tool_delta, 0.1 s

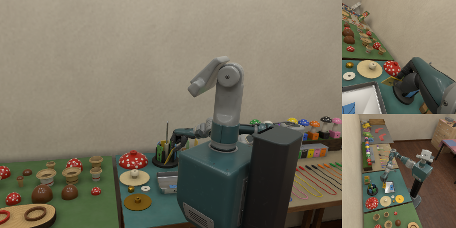R 33 503 1122, -41 91 9, -78 -40 48, 0, tips 15 36 124, 17 50 125, 7 44 69, -10 41 61, -22 40 55. Base. Camera 653, 1 29 96, 100 -5 0

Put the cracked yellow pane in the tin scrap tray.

R514484507496508482500t501506498i500499499m500500500r500500501l500500500 B500500500
